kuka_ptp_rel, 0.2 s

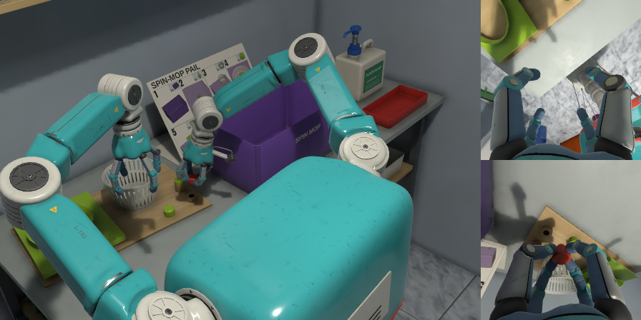R joints 108 61 -113 101 -81 47 167, 534 -234 122, 26 12 -96, 31 93 20, 21, tips 0 -18 122, 19 0 123, 0 17 123, -16 0 122. L joints 111 28 -73 77 -70 97 -15, 445 0 288, 0 0 -100, 0 -100 0, 89, tips 0 54 124, 48 0 124, 0 -48 124, -48 0 123. Torso joints 386. Base. Camera -383 535 961, 57 -60 -55, -75 -66 -5

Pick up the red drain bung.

R: PTP_REL {A1 5.92, A2 1.78, A3 -0.90, A4 6.26, A5 1.00, A6 1.76, A7 4.38}
R: GRIP(6.5)
R: SET_index({index_x -0.9, index_y 0.0, index_z -0.9})
R: SET_ring({ring_x 0.9, ring_y 0.0, ring_z -0.9})
L: PTP_REL {A1 0.01, A2 -0.08, A3 -0.02, A4 -0.13, A5 -0.01, A6 0.02, A7 -0.05}
L: GRIP(72.2)
L: SET_thumb({thumb_x 0.0, thumb_y -5.2, thumb_z 0.0})
L: SET_index({index_x -6.5, index_y 0.0, index_z 0.0})
L: SET_middle({middle_x 0.0, middle_y 6.5, middle_z 0.0})
L: SET_ring({ring_x 7.0, ring_y 0.0, ring_z 0.0})
